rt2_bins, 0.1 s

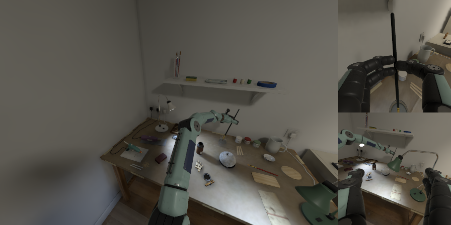R 472 -86 389, 46 88 -12, 89 -46 7, 152, tips 0 -92 177, 15 90 178, -15 90 178. L 868 680 268, 94 5 -35, 5 -100 1, 0, tips 0 13 158, 15 -9 160, -15 -9 160. Camera 5 85 784, 33 83 -45, 93 -38 0

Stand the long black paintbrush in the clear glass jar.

0 128 128 128 128 128 128 0 128 128 128 128 128 128 128 128 128 129 128 118 128 132 128 255 128 128 128 128 128 128 128 128 128
